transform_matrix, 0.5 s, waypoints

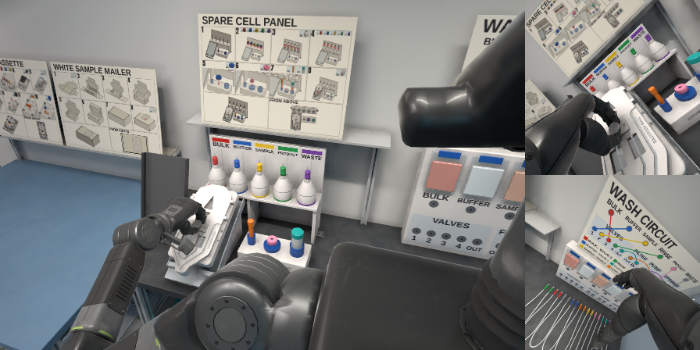R 450 -226 1345, 0 0 -100, 100 0 0, 96, tips 15 -12 123, 21 106 124, 4 106 125, -13 107 122, -28 104 102. L 388 525 977, 52 1 -86, -85 9 -52, 13, tips 15 -32 124, 24 -60 126, 7 -60 126, -10 -42 56, -22 -42 51. Base. Camera -209 125 1567, 80 28 -53, 32 -95 -2
right matrix: 0.000 1.000 -0.005 0.450 1.000 0.000 0.000 -0.226 0.000 -0.005 -1.000 1.345; gripper: 0.096; thumb: 0.015 -0.012 0.123; index: 0.021 0.106 0.124; middle: 0.004 0.106 0.125; ring: -0.013 0.107 0.122; little: -0.028 0.104 0.102
left matrix: -0.076 -0.852 0.518 0.388 -0.996 0.092 0.005 0.525 -0.052 -0.515 -0.856 0.977; gripper: 0.013; thumb: 0.015 -0.032 0.124; index: 0.024 -0.060 0.126; middle: 0.007 -0.060 0.126; ring: -0.010 -0.042 0.056; little: -0.022 -0.042 0.051
base: 0.000 0.000 0.000

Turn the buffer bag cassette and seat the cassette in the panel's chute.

right matrix: 0.000 1.000 -0.005 0.448 1.000 0.000 0.001 -0.227 0.001 -0.005 -1.000 1.345
left matrix: -0.069 -0.844 0.531 0.397 -0.996 0.090 0.013 0.526 -0.058 -0.528 -0.847 0.972; gripper: 0.000; thumb: 0.018 -0.056 0.114; index: 0.021 -0.046 0.121; middle: 0.005 -0.046 0.119; ring: -0.010 -0.043 0.056; little: -0.021 -0.042 0.050
